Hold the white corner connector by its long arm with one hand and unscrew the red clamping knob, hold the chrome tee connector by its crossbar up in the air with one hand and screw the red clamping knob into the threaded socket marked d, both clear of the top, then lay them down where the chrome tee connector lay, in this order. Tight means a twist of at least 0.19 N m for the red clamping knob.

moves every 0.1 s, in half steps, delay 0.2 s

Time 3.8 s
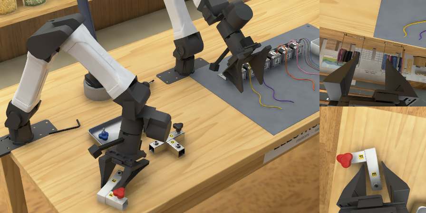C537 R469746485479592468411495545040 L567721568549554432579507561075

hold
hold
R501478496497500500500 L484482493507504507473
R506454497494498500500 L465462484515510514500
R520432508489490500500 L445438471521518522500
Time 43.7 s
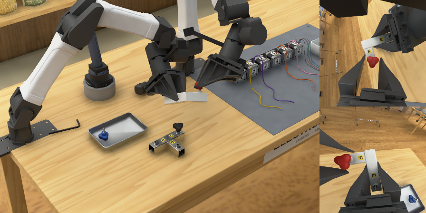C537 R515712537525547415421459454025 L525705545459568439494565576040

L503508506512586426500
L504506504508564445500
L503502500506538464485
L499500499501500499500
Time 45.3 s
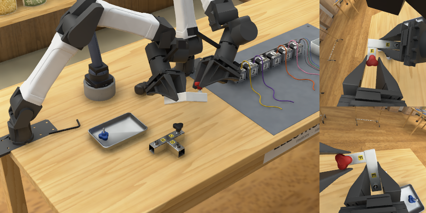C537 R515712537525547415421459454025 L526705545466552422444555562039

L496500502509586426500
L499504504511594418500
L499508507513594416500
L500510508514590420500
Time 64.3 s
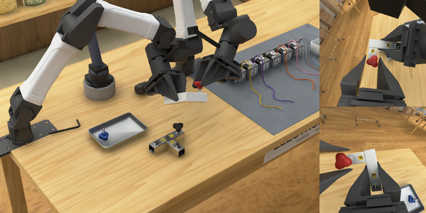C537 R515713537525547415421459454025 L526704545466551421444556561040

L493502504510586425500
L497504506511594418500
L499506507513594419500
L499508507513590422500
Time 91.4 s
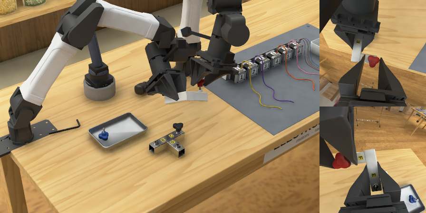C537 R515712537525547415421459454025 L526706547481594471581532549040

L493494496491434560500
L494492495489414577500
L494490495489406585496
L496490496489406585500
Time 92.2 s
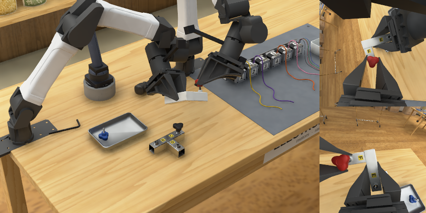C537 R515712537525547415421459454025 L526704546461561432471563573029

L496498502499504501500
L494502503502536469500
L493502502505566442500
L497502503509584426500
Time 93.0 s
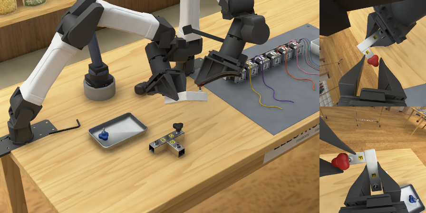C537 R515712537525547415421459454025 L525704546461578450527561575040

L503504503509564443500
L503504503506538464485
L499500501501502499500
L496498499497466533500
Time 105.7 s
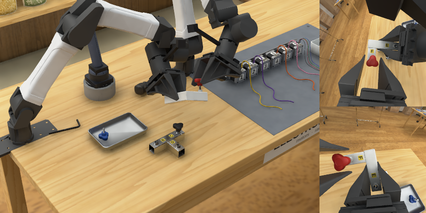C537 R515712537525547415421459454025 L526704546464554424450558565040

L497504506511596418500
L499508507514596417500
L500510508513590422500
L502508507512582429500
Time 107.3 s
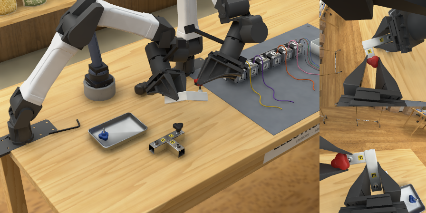C537 R515712537525547415421459454025 L526704546460561431471563572027

L494498503499502501500
L494502503503536467500
L492502503508568442500
L496502504509584426500
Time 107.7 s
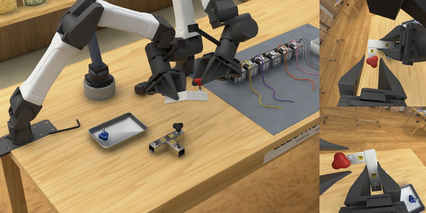C537 R515712537525547415421459454025 L526704546464554424451558565040

L496506507510594419500
L496512507513594419500
L499512507514592420500
L503508506512584426500
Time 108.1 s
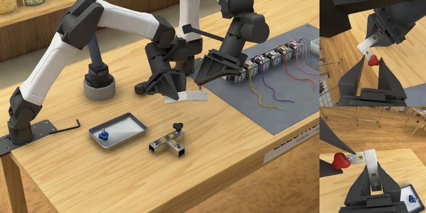C537 R515712537525547415421459454025 L525704547461578450526561575040

L504504504509564443500
L501502501507540463485
L500502500501502499500
L497498500495466531500
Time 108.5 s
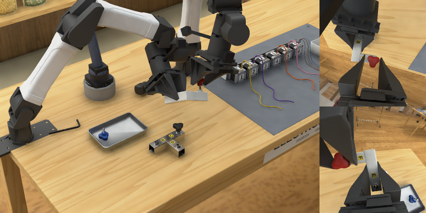C537 R515712537525547415421459454025 L526706548481594471581531549040

L491496497491434560500
L491494495490414578500
L494492495490408584496
L496492496489406585500
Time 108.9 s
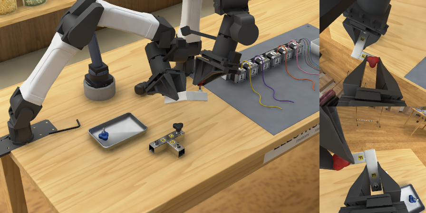C537 R515712537525547415421459454025 L526705548469587461554550568029

L498492496489408582500
L501492496489416577500
L501494499489438558500
L500496500493464534511
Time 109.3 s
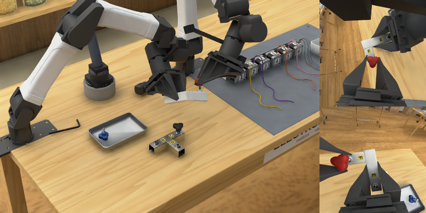C537 R515712537525547415421459454025 L526704547461562432471562573029

L496498502497502500500
L496502502502536469500
L493502502508568442500
L494502503510586425500
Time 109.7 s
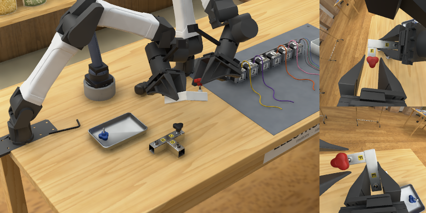C537 R515712537525547415421459454025 L526704546464554424451558565040

L496504504510594419500
L496510507513596419500
L499510507514592420500
L500508506512584426500
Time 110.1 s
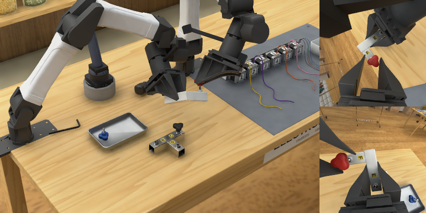C537 R515712537525547415421459454025 L525704547461578450526561575040

L503504506509564443500
L503504503507544460500
L501502501503524479500
hold
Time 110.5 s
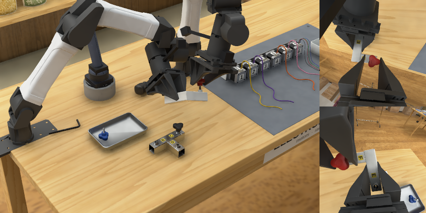C537 R515712537525547415421459454025 L525706548481594472581531549040

hold
L500500497
L500500497500496503485
L500498497498478520500
L494496497494456541500
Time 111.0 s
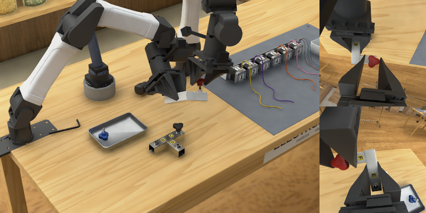C537 R515712537525547415421459454025 L526706548485595473586526543040

L490494496491432563500
L490492496489414577500
L493490496489406585500
L494490497488406587500
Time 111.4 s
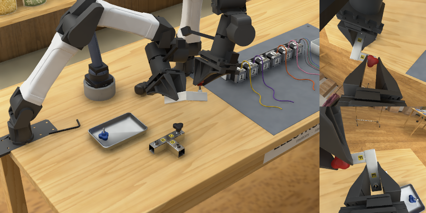C537 R515712537525547415421459454025 L526705548472589465563545563028

L497488497487410581500
L499490499487416575500
L500492500491436560500
L499494501493464537512
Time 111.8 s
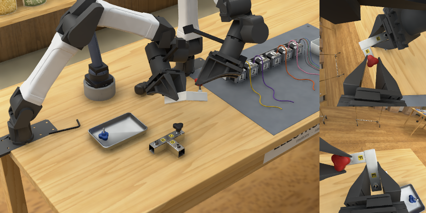C537 R515712537525547415421459454025 L526704547460565435482564575028

L496496502497502503500
L493498502502538469500
L494498500506568440500
L497502503509584426500
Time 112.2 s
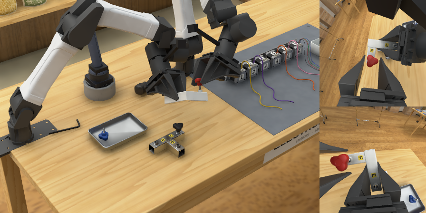C537 R515712537525547415421459454025 L526704547465553422446556563040

L497506506511596418500
L497510509514596417500
L500510508513590422500
L500508506513584427500
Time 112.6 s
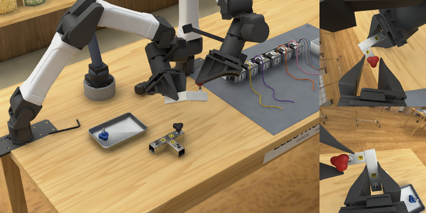C537 R515712537525547415421459454025 L525704547460575447516563576040

L503504503509564443500
L504502501507542463485
L501500501501502499500
L497496497495464531500
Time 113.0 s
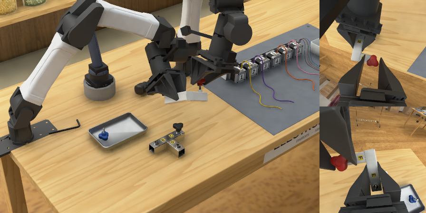C537 R515712537525547415421459454025 L526705548479593470579534552040

L493496493491434560500
L493494493489414577500
L493492493489406585500
L496492493487406584500
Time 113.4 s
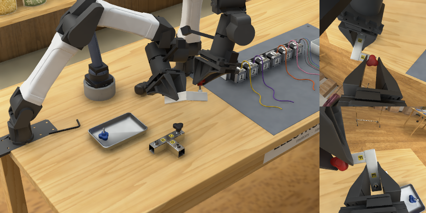C537 R515712537525547415421459454025 L526705548472589465563545563028

L498492496487410581500
L500492497487416575500
L501494499489436558500
L500496500493462537512
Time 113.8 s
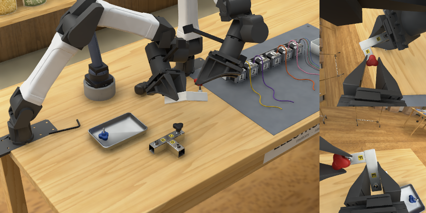C537 R515712537525547415421459454025 L526704547460565435482563575028

L496498502497502500500
L497500503502538469500
L494500503506568440500
L494502503509586426500
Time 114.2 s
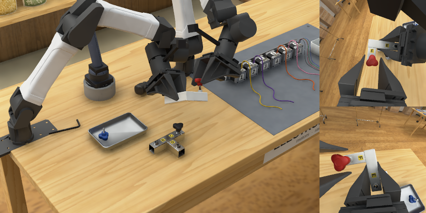C537 R515712537525547415421459454025 L526704547465553422446556562040

L497504506510594419500
L497508506514598417500
L499510507514592420500
L502508507513582427500
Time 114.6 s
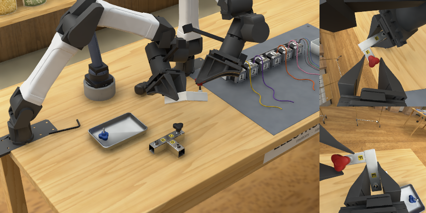C537 R515712537525547415421459454025 L525704547460574446515563576040

L503506506509564443500
L504502501506542464485
L500500500501502499500
L497498497495464531500
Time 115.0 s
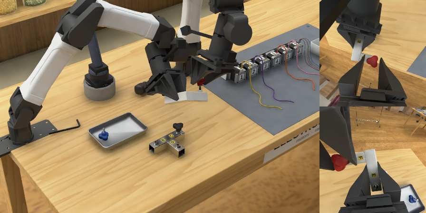C537 R515712537525547415421459454025 L526705548479593471579534552040

L494496497492432558500
L494494495490414575500
L496494496490408584496
L497492497489406585500
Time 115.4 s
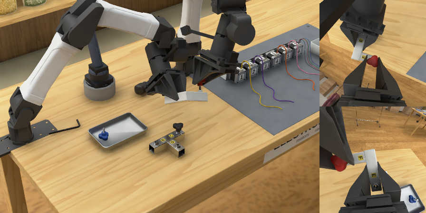C537 R515712537525547415421459454025 L526705548471589464562546563028

L499494499489408582500
L500494500490416575500
L499496501491436560500
L497498503494462538512
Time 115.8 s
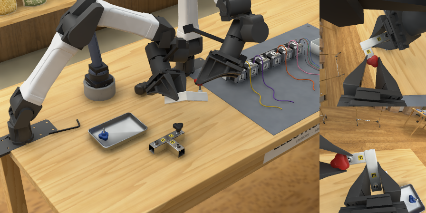C537 R515712537525547415421459454025 L526704547460564435482564574028

L496500504500502503500
L493502504505538469500
L492502503508568442500
L496504504509586426500
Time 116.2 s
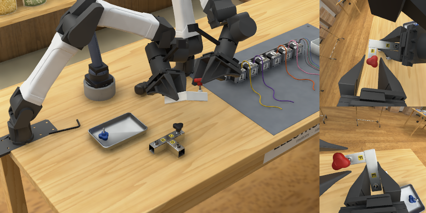C537 R515712537525547415421459454025 L526703547466553422446557562040

L496506504511596418500
L496510507513596419500
L500510508514592420500
L503510508513584427500
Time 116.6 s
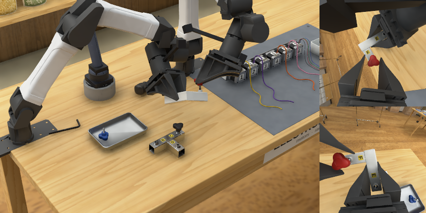C537 R515712537525547415421459454025 L525704547460575446515563576040

L504506504509566443500
L501502501506540464485
L500498500501502499500
L499496499497466530500
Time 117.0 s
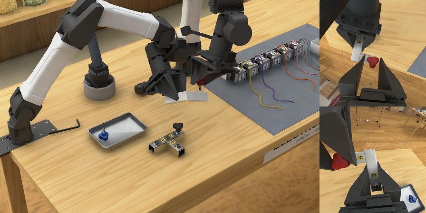C537 R515712537525547415421459454025 L526706548479593471579534552040

L496494496492434558500
L496494496490414575500
L496492496487404584496
L498492496487404584500
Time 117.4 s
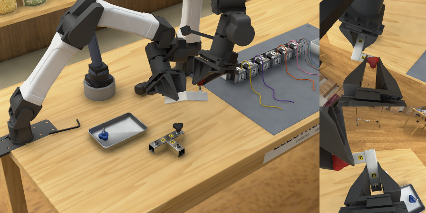C537 R515712537525547415421459454025 L526705548471589465563545563028

L500492497489410582500
L503494500488418574500
L501494501491436557500
L501496501494460536512
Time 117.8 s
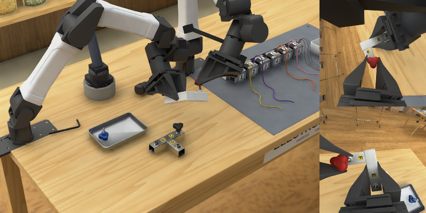C537 R515712537525547415421459454025 L526704547460564435481564575028

L501498501495482517500
L499500501
L496500502499502499500
hold
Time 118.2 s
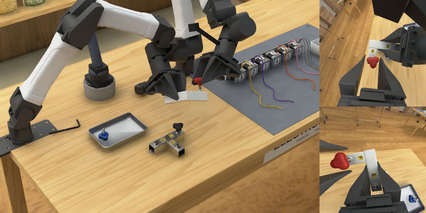C537 R515712537525547415421459454025 L526703547467550420440554559040

hold
hold
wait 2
L499500501502520483500
L497500500506544462500
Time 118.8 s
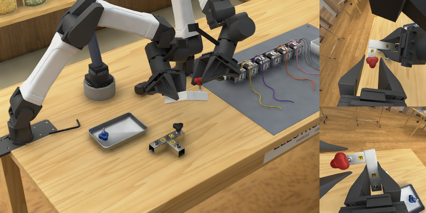C537 R515712537525547415421459454025 L526703547466550420441555559040

L497500500506568440500
L499502504509584426500
L496508507513592419500
L497510509513596416500
